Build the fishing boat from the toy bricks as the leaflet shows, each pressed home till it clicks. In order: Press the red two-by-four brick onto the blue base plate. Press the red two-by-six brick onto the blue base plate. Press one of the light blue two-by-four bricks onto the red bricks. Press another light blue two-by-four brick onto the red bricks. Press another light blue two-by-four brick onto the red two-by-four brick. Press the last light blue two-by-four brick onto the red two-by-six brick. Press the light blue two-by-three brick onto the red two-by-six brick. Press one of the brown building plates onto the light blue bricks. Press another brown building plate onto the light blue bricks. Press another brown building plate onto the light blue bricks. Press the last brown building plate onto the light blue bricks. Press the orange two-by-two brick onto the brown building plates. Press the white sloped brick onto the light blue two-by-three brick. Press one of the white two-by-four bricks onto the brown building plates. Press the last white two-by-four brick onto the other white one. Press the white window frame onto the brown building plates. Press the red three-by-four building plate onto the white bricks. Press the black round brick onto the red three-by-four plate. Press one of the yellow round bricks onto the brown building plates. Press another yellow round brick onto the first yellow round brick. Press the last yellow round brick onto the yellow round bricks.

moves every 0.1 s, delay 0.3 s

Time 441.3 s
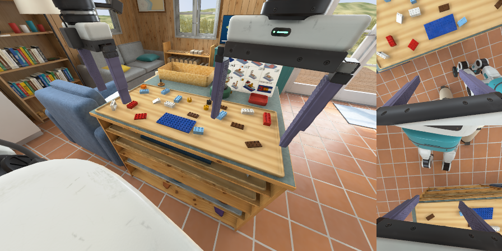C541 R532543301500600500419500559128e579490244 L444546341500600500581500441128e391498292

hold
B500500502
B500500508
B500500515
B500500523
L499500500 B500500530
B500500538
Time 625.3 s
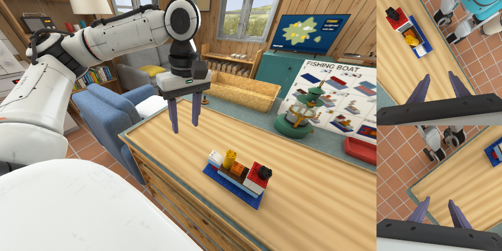C541 R615576245500600500487500599060e623527173 L500568329500600500412500452060e427518334

hold
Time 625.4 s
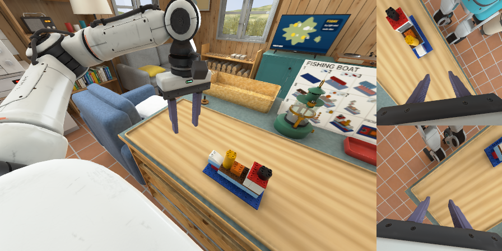C541 R615576245500600500487500599060e623527173 L500568329500600500412500452060e427518334

done
